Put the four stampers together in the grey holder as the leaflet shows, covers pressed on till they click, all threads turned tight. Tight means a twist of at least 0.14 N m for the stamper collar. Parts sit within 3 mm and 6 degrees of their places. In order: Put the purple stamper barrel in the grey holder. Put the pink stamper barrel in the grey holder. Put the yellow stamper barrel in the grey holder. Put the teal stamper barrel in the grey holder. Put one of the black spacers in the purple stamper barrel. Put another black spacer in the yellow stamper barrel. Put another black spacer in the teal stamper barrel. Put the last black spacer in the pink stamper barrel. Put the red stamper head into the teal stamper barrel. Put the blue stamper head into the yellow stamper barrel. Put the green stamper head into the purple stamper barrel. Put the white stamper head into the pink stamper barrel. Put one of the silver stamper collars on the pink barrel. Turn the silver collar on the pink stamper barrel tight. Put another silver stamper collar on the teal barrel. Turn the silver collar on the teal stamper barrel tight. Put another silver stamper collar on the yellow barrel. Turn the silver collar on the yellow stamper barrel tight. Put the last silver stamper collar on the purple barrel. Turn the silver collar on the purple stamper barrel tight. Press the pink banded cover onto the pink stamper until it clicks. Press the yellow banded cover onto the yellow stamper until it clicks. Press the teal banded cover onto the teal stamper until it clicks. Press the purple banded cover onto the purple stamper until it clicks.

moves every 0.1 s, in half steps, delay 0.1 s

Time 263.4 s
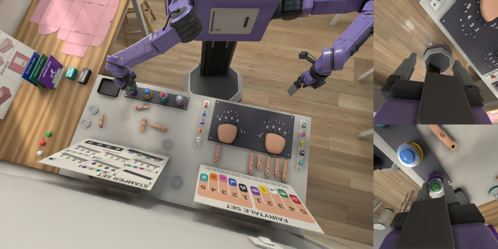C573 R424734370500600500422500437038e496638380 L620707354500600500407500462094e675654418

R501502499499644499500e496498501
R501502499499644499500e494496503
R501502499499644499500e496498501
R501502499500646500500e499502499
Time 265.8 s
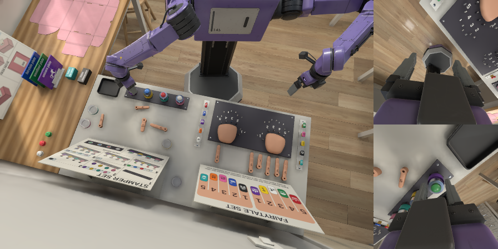C573 R424735370500600500420500561047e491632383 L620708354500600500407500462094e675654418

R500498500500350500500
R500498500500350500500e455456537
R501500499500350500500e469472525
R501500499500350500500e483486514
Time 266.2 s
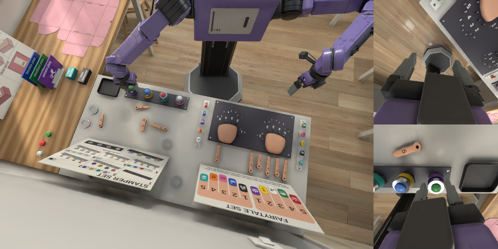C573 R424734370500600500400500493047e485625388 L620707354500600500407500462094e675654418

R500500500500352500500e493494507
R500498500500352500500e497498503
R500500500499352499500e497498503
R500500500499350499500e499500501
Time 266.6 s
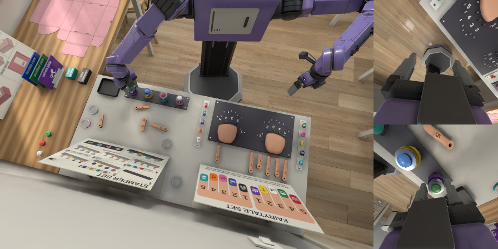C573 R424734370500600500445500416047e483623390 L620708354500600500407500462094e675654418

R500500500500350500500e501502499
R500500500500350500500e501500499
R500500500500350500500e500500500
R500500500500350500500e496498501
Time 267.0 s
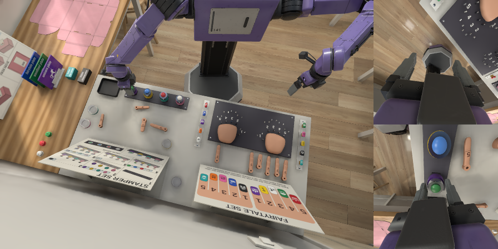C573 R424734370500600500524500403047e483623390 L620707354500600500407500462094e675654418

R500500500499350499500e501502499
R500500500499350499500e503502497
R500500500500350500500e503502497
R500500500500350500500e500500500
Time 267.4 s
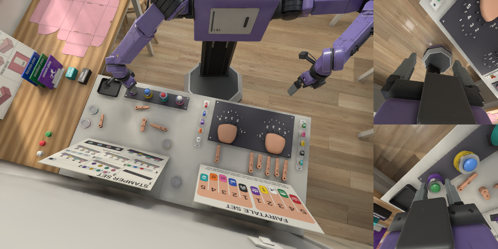C573 R424734370500600500582500442047e483623390 L620707354500600500407500462094e675654418

R500500500500350500500e497498503
R499500501499352499500e496496504
R499500501499352499500e500500500
R499500501500350500500e489492508
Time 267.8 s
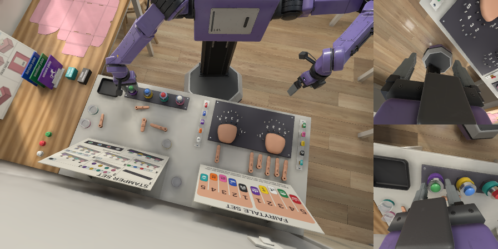C573 R424734370500600500595500530047e483623390 L620708354500600500407500462094e675654418

R500500500500350500500
R500498500500350500500
R500498500500350500500
R500498500500374500500
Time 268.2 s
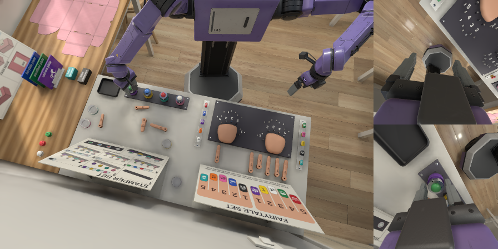C573 R424734370500600500552500585047e479621393 L620708354500600500407500462094e675654418

R500500500500418500500
hold
R501500499
hold
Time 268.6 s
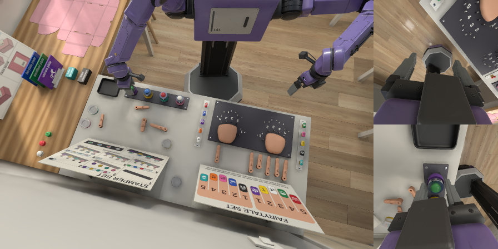C573 R424734370500600500500500600047e473617398 L620707354500600500407500462094e675654418

hold
R500500500500500500460
R500500500500500500460
R500500500500500500490
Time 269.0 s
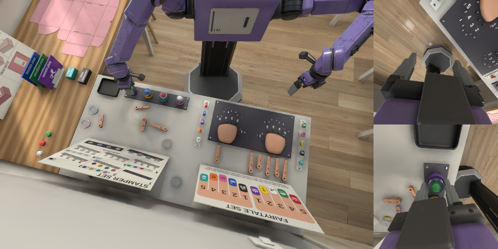C573 R424734370500600500498500600038e473617398 L620707354500600500407500462094e675654418

R500500500500500500490
R500500500500508500490
R500500500500546500500
R500500500500590500500
R500500500500624500500
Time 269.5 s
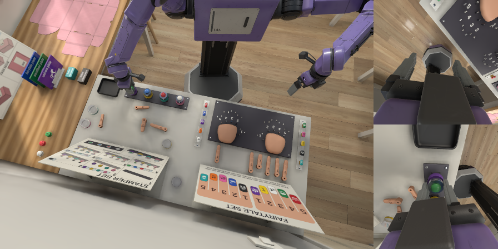C573 R424734370500600500504500600038e473618398 L620707354500600500407500462094e675654418

R500500500500640500500
R500500500500644500500
R500500500501646501500
R500500500501648501500
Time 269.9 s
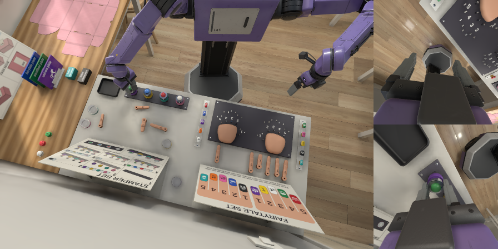C573 R424734370501600500568500573038e482623390 L620707354500600500407500462094e675654418

R500500500501648501500
R500500500501648501500
R501500501501646501500
R501500501501646501500e535548473
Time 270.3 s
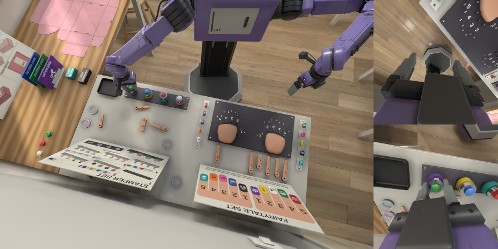C573 R424734370500600500600500491038e493634382 L620707354500600500407500462094e675654418

R501500501500648500500e523532483
R501500501500648500500e511518492
R501502501500648500500e504508496
R501502501501648499500e497500500
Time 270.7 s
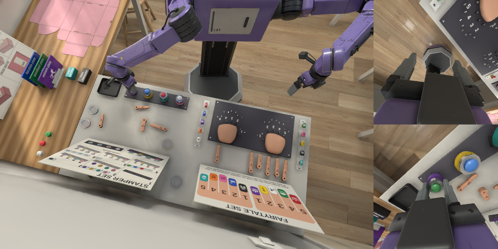C573 R423734370500600500570500429038e496638380 L620707354500600500407500462094e675654418

R503502500501648499500e497498500
R503500500501648499500e499502499
R503500500500648500500e501504499
R503500500500648500500e500502500
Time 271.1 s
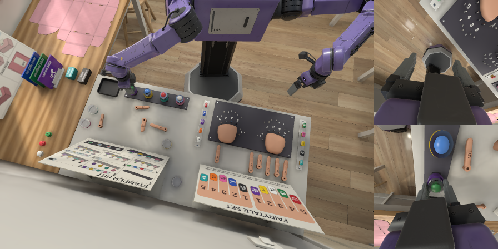C573 R424735370500600500486500401038e496638379 L620707354500600500407500462094e675654418

R501500499500648500500e496496501
R501502499500648500500e493496501
R501502499499648499500e496500499
R501502499499648499500e497500500
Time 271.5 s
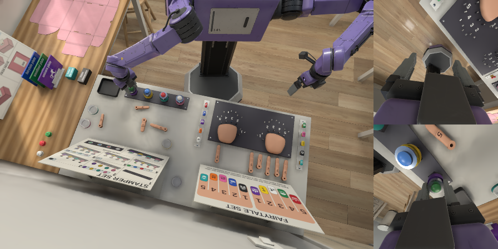C573 R424735370499600500425500434038e496638379 L620707354500600500407500462094e675654418

R501502499499648499500e497500500
R501502499500648500500e496498501
R501502499500648500500e497498500
R501502499500648500500e499502499
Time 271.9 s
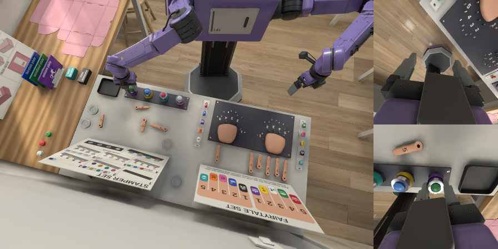C573 R424735370500600500400500509038e496638379 L620707354500600500407500462094e675654418

R501502499499648499500e500506497
R501502499499648499500
R501502499499648499500e518538485
R501502499500648500500
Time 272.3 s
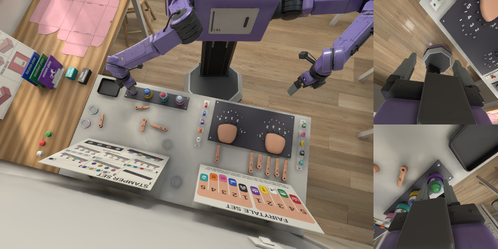C573 R424735370500600500446500584038e498641378 L620707354500600500407500462094e675654418

R501502499500642500500
R501502499500610500500
R500502500500574500510
R500500500500540500509
